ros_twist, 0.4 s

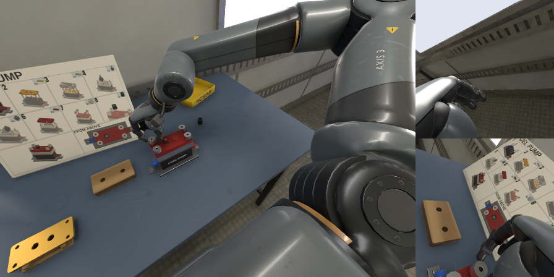R 472 -62 940, -1 0 -100, 76 65 0, 14, tips 16 25 123, 25 66 125, 6 45 64, -14 42 57. L 313 566 1011, 0 1 -100, -70 -71 -1, 96, tips 17 13 122, 29 -106 123, 6 -107 125, -18 -107 121. Base. Camera 117 -41 1285, 57 -35 -74, -52 -85 0

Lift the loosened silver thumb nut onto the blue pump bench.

right_twist: {linear: {x: -0.001, y: -0.002, z: 0.012}, angular: {x: -0.02, y: 0.01, z: -0.41}}
right_gripper: {position: 0.016}
right_thumb: {thumb_x: 0.002, thumb_y: 0.003, thumb_z: 0.000}
right_index: {index_x: 0.000, index_y: 0.000, index_z: 0.000}
right_middle: {middle_x: 0.000, middle_y: -0.002, middle_z: 0.016}
right_ring: {ring_x: 0.000, ring_y: -0.001, ring_z: 0.012}
left_twist: {linear: {x: 0.000, y: 0.000, z: 0.000}, angular: {x: 0.00, y: 0.00, z: 0.00}}
left_gripper: {position: 0.096}
left_thumb: {thumb_x: 0.000, thumb_y: 0.000, thumb_z: 0.000}
left_index: {index_x: 0.000, index_y: 0.000, index_z: 0.000}
left_middle: {middle_x: 0.000, middle_y: 0.000, middle_z: 0.000}
left_ring: {ring_x: 0.000, ring_y: 0.000, ring_z: 0.000}
cmd_vel: {linear: {x: 0.000, y: 0.000}, angular: {z: 0.000}}
